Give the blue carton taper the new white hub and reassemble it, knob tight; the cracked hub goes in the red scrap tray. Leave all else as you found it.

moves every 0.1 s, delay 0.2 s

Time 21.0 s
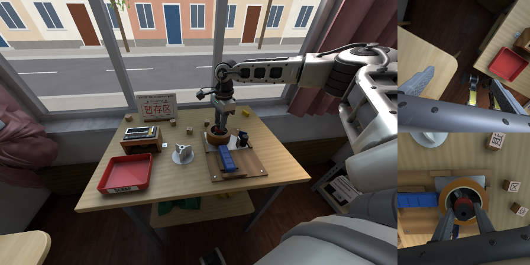C540 R522584363500600500477500597038e580519322 L385540297500600500591500543110e385497226 E475540

R500500500500558500500
R500500500500558500500e498495500
R500500500500559500500
R500500500500559500500
R500500500500558500500
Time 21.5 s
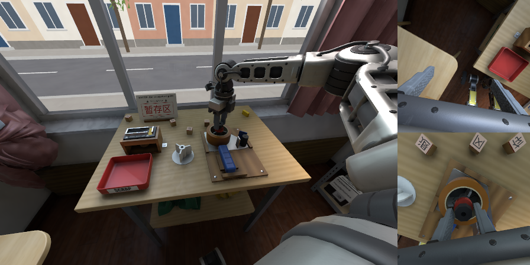C540 R522584363500600500574500567038e580518322 L385540297500600500591500543110e385497226 E475540

R500500500501558500500e499494499
R500500500501559500500
R500500500500559500500
R500500500500558500500
R500500500500545500500
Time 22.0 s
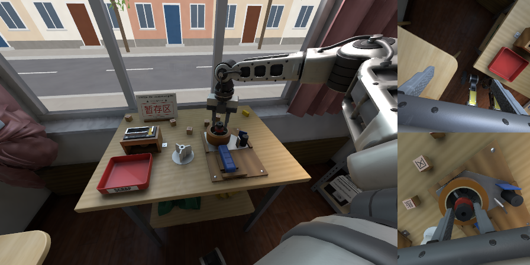C540 R522584363500600500594500467038e579516321 L385540297500600500591500543110e385497226 E475540

R500500500500523500500
R500500500
hold
hold
hold
